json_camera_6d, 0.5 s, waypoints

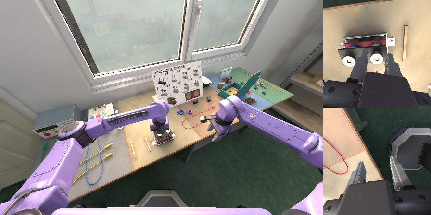R 268 141 567, 0 68 73, 18 72 -67, 51. L -12 151 617, 0 68 73, -99 9 -8, 36. Base. Head 0 47. Camera 1394, 0 -68 -73
{"right": {"position": [0.268, 0.141, 0.567], "rotation": [0.983, -0.138, 0.122, 0.184, 0.721, -0.668], "gripper": 0.051}, "left": {"position": [-0.012, 0.151, 0.617], "rotation": [0.124, 0.726, -0.676, -0.992, 0.091, -0.084], "gripper": 0.036}, "base": [0.000, 0.000, 0.000], "head": [0.001, 0.821]}

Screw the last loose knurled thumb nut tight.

{"right": {"position": [0.268, 0.141, 0.566], "rotation": [0.983, -0.138, 0.122, 0.184, 0.721, -0.668], "gripper": 0.051}, "left": {"position": [-0.045, 0.150, 0.578], "rotation": [0.122, 0.727, -0.676, -0.992, 0.090, -0.082], "gripper": 0.049}, "base": [0.000, 0.000, 0.000], "head": [0.003, 0.820]}
